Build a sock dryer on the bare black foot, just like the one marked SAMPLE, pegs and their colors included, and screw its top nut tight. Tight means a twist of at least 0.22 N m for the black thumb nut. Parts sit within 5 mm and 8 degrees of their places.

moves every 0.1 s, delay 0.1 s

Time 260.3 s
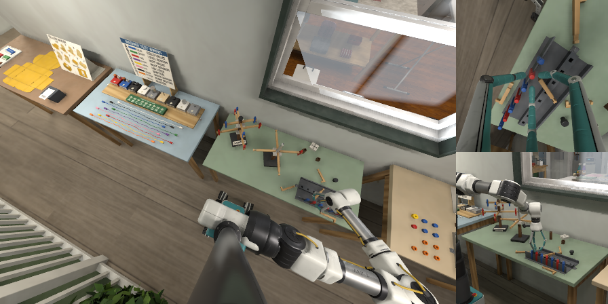C567 R650767271500600500540500592032t500478700i519511700m481511700e639649191

R499513499
R499509499
hold
hold
Rt500504500i497498500m503499500
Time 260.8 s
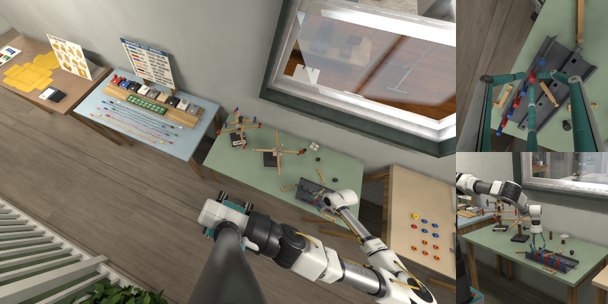C567 R649771270500600500540500592032t500478700i519511700m481511700e640651192

Rt500506500i495497500m505497500
Rt500506500
Rt500506500i495497500m504497500
Rt500506500i495497500m504497500
Rt500506500i495497500m505497500
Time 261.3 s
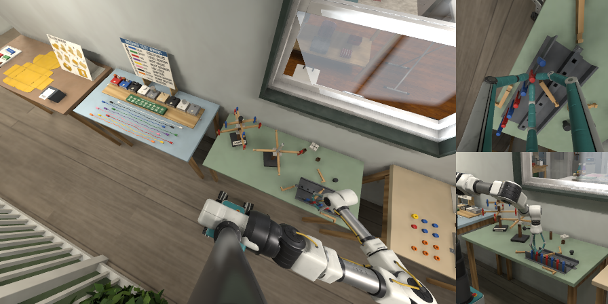C567 R649771270500600500540500592018t500486700i513508700m486508700e640651192

Rt500506500i495497500m505498500
R499499499t500502500i495497500m501500500
Rt500504498i495497498m505497498
Rt500508496i490494495m511494495
Rt500509496
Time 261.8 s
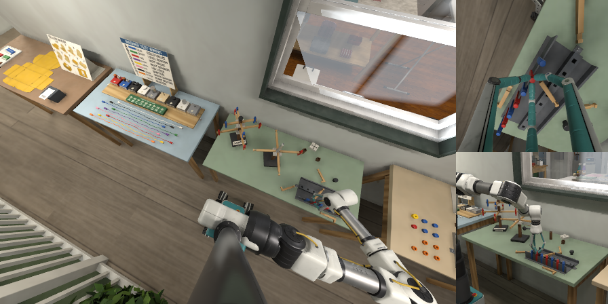C567 R650771270500600500540500592010t500490700i510506700m489506700e640651192

Rt500508497
hold
Ri490494496m510494496
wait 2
R498494500i489494495m511493495
R498487500t500508497i488494495
R499476500
R499467500m512493495
R498461500t500509497i488493495
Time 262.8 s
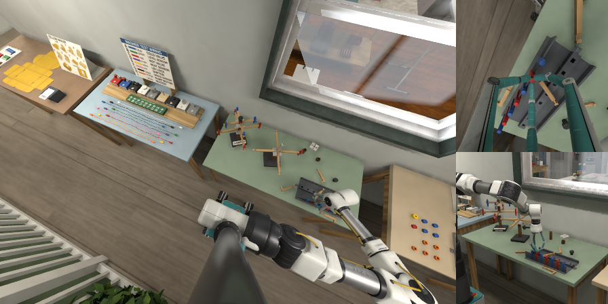C567 R649769270500600500540500592008t500491699i509506699m490506699e639649191

R496458502500498500500m513493495
R486458510500487500500
R473458521500474500500
R461459532500460500500i487493495m514492495
R452460539499451499500t500510497
